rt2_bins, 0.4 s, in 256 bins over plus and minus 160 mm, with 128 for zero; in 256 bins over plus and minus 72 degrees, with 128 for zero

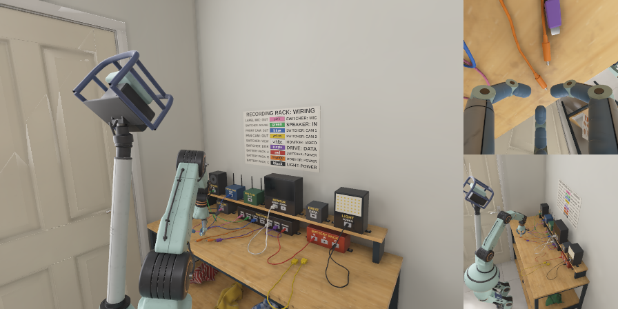R 371 387 44, -13 6 -99, -95 -29 11, 33, tips 0 -25 133, 22 12 132, -21 12 132. Base. Camera -325 -543 628, 72 68 -15, 68 -73 -5

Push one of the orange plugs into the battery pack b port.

0 140 129 110 128 127 126 207 128 129 127 126 127 127 130 127 127 128 128 128
